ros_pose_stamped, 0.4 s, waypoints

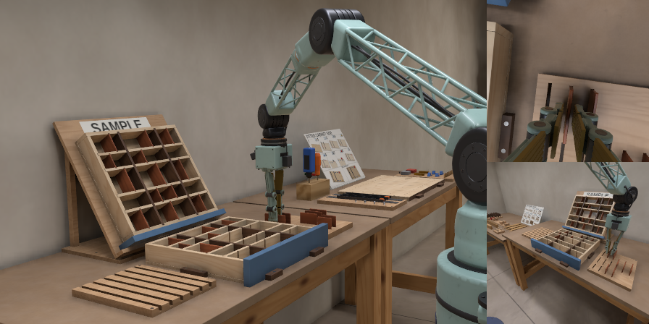R 863 -535 57, 0 0 -100, 2 -100 0, 16. Camera -177 1108 477, 58 -81 -12, -82 -58 -2
pose: {position: {x: 0.8627, y: -0.5350, z: 0.0567}, orientation: {x: 1.000, y: 0.011, z: -0.001, w: 0.000}}
gripper: {position: 0.0160}

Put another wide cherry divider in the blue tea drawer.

pose: {position: {x: 0.8628, y: -0.5350, z: 0.0565}, orientation: {x: 1.000, y: 0.013, z: -0.002, w: 0.000}}
gripper: {position: 0.0000}
